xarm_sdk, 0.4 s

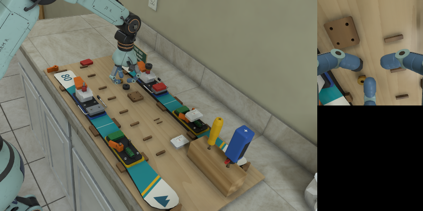R 509 54 86, 0 0 -100, -71 71 0, 32, tips 0 -24 132, 21 12 132, -21 12 132. Base. Camera -25 -763 750, 53 58 -62, 80 -59 13
arm.set_servo_cartesian([509.1, 53.9, 85.8, 179.8, -0.2, -134.9])
arm.set_gripper_position(189)
arm.move_thumb(0.0, -23.7, 132.2)
arm.move_index(21.0, 11.6, 132.5)
arm.move_middle(-20.8, 11.6, 132.3)
base.move(0.0, 0.0, 0.0)

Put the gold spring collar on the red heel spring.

arm.set_servo_cartesian([548.1, 133.4, 62.0, 179.7, 0.1, -126.0])
arm.set_gripper_position(186)
arm.move_thumb(0.0, -23.1, 132.0)
arm.move_index(21.0, 11.2, 132.4)
arm.move_middle(-20.2, 11.2, 132.2)
base.move(0.0, -0.1, 0.0)
